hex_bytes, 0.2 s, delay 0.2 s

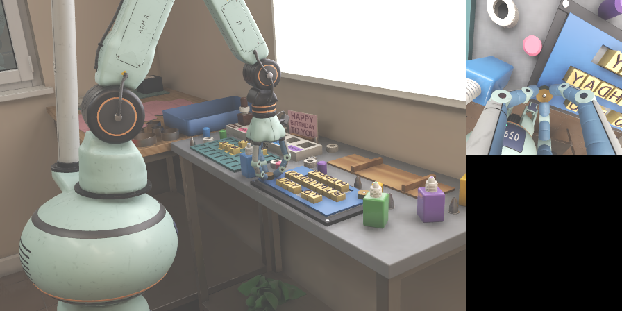R 49 438 1168, 0 100 0, 38 0 -92, 22, tips 0 -19 146, 17 8 146, -17 10 146. Base. Camera 471, -3 31 95, 100 9 0

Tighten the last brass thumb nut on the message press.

800800800800800800C758008008008128168017EF80F801800800800
